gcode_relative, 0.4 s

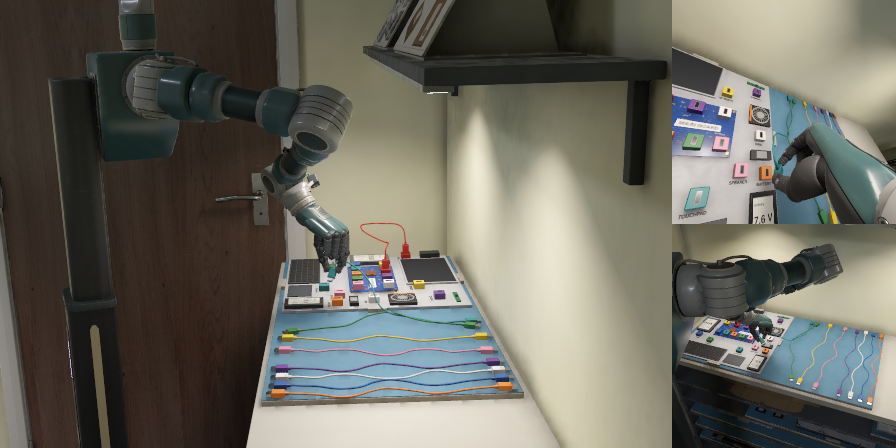R 396 -194 103, 2 -1 -100, 65 -76 2, 4, tips 15 33 124, 16 60 125, 6 45 64, -11 43 57, -22 41 52. Camera -209 -1780 593, 35 91 -23, 93 -37 -3

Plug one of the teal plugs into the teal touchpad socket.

G91 G1 X6.9 Y29.9 Z2.3 A6.7 B-7.1 C12.6 S0.0
M100 (thumb) 0.7 0.0 0.5
M100 (index) -0.1 -0.9 0.2
